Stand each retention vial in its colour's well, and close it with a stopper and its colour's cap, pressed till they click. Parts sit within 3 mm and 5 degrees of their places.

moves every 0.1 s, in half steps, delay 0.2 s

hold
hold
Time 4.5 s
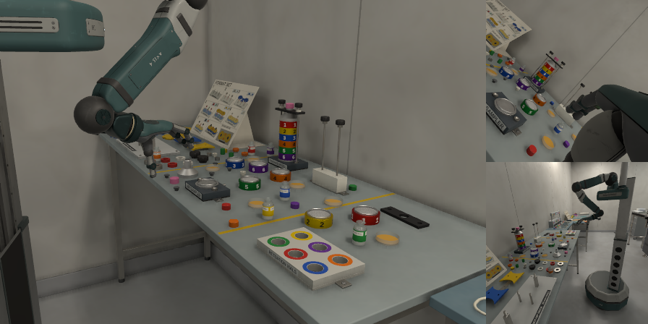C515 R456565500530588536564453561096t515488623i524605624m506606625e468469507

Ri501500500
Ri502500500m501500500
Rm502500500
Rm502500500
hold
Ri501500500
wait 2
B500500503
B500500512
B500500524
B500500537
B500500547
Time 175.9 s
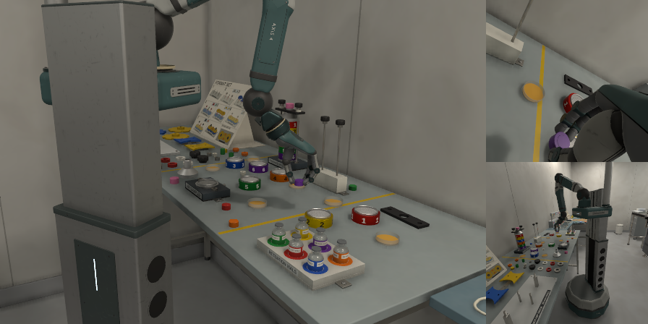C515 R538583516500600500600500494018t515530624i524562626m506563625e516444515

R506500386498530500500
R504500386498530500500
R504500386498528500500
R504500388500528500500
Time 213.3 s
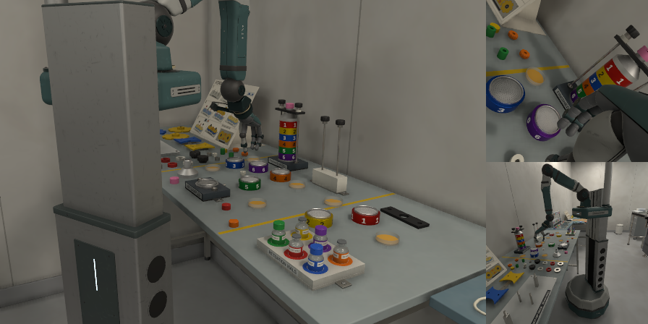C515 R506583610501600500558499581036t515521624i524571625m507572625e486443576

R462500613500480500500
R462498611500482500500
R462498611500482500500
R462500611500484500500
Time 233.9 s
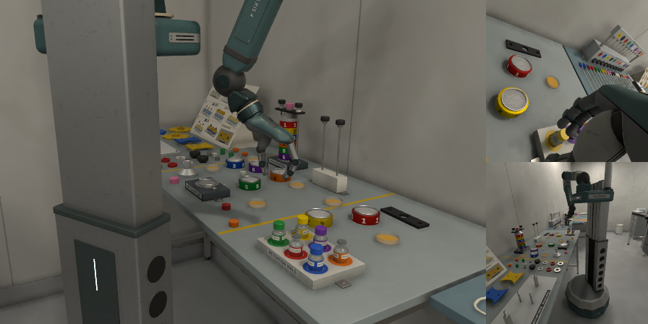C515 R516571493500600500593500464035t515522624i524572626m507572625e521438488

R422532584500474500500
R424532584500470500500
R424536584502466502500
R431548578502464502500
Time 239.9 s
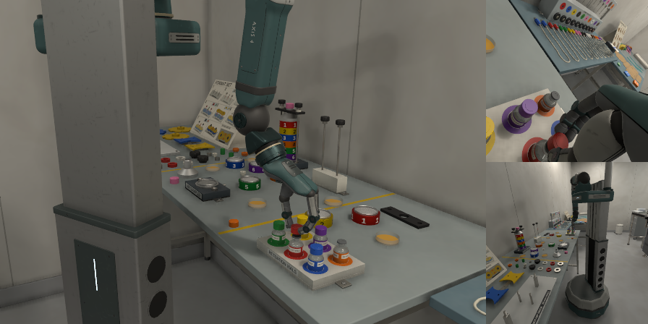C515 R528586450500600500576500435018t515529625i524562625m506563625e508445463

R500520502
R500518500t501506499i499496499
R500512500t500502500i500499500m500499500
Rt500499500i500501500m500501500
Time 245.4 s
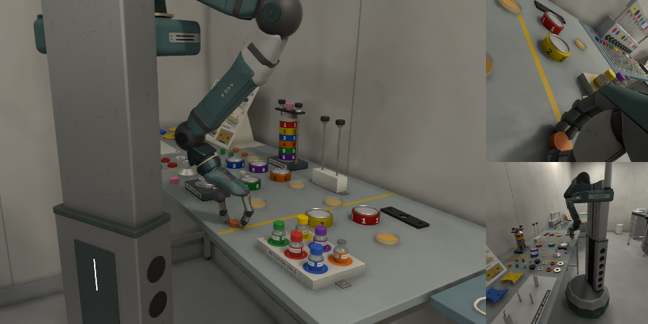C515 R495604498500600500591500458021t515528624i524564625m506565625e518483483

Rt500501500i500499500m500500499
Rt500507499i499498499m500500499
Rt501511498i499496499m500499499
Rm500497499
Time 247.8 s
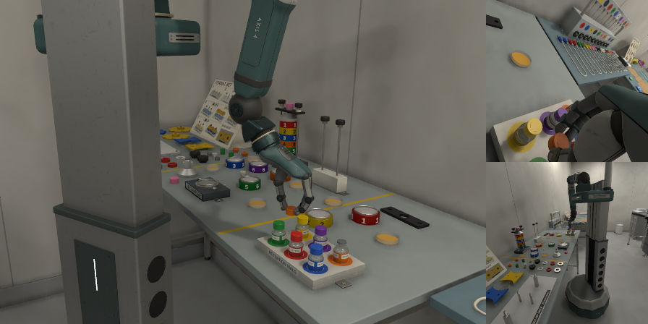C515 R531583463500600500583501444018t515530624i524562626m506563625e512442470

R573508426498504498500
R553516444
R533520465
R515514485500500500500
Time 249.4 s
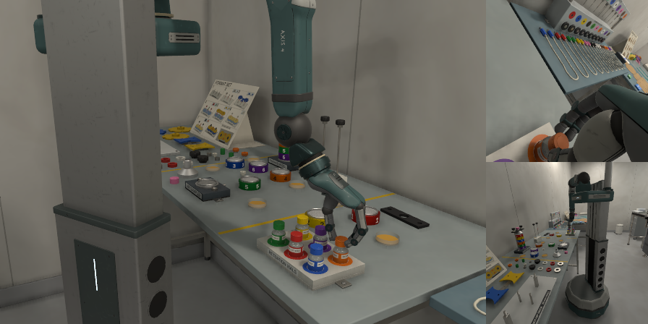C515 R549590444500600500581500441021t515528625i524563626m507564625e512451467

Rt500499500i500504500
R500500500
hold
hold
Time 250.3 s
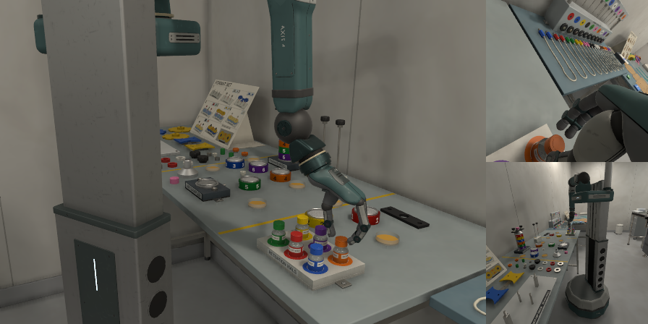C515 R550587444500600500581500441029t515525624i524569626m507569626e512448467

R511526491
R502530498
R498534500
R498534502
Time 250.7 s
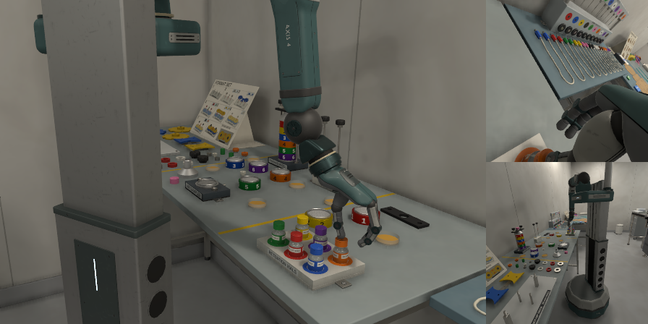C515 R554588441500600500580500441031t515523624i524569626m507569626e512450467

R498534500
R498534500498500498500
Rt501502501
R496530500t501503501
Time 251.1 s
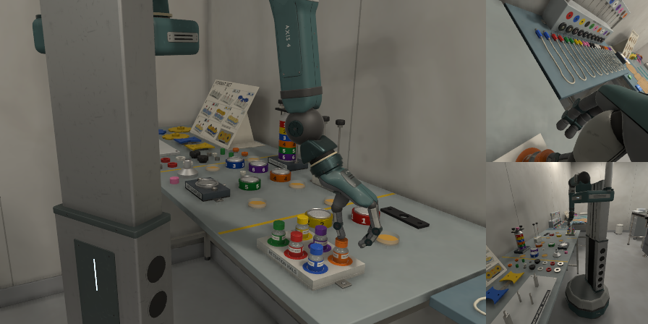C515 R554588441499600501580502441031t514523624i524569626m507569626e512450467

R494508501
R490482503t501496501i500506500m500507500
R471450512t501481501i500516500m500517500
R448424524496502496500t501482500
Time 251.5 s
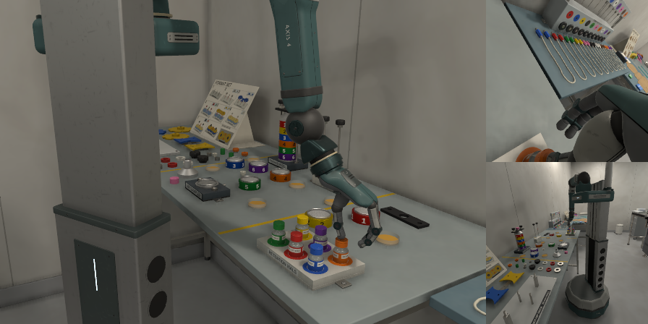C515 R553588441498600501580502440028t515526624i524569626m507569626e512448467

R431422534498504498500t500488499
R427430536500504500500t500496499
R427434536500504502500
R427436536500504500500
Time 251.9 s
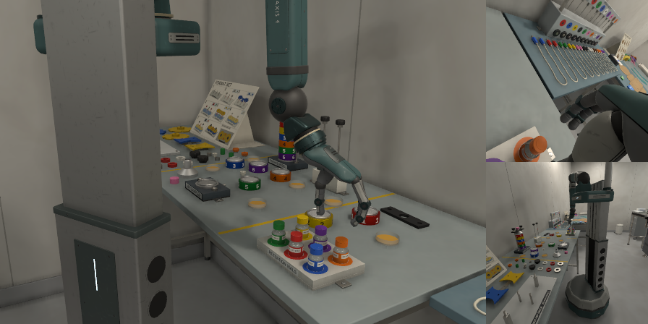C515 R543574446501600500579499439062t515508625i524585626m507585626e508432468

R435446530500504500500
R452460524502504500500
R475480512502502502500
hold
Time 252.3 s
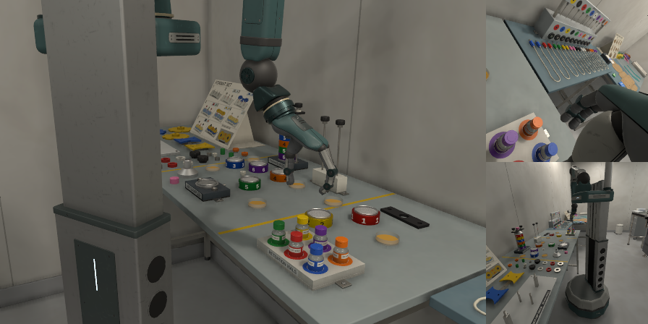C515 R529562453501600499578499437062t515508624i524585626m507586626e503420469

hold
R500500500
hold
hold
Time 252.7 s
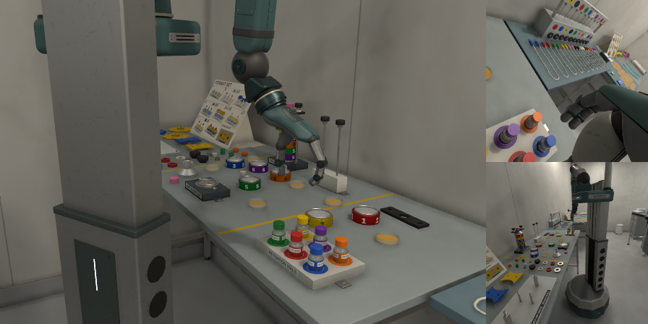C515 R527560454500600500577500437062t515508624i524585626m507586626e502419469

hold
hold
hold
hold
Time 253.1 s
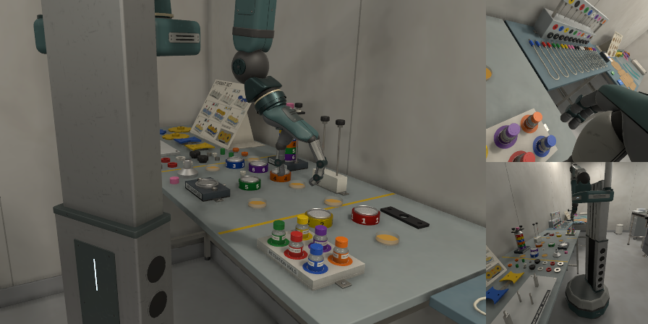C515 R527560454500600500577500437062t515508624i524585626m507586626e502419469

hold
hold
hold
hold
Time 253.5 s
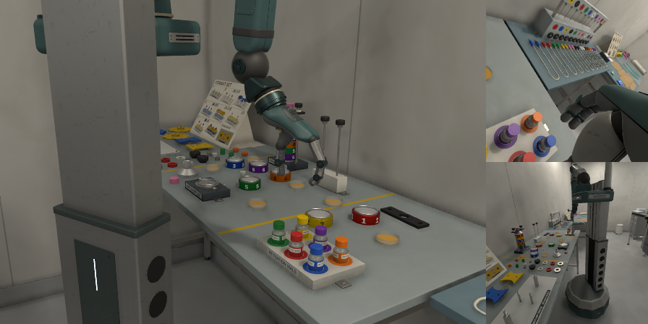C515 R527560454500600500577500437062t515508624i524585626m507586626e502419469

done
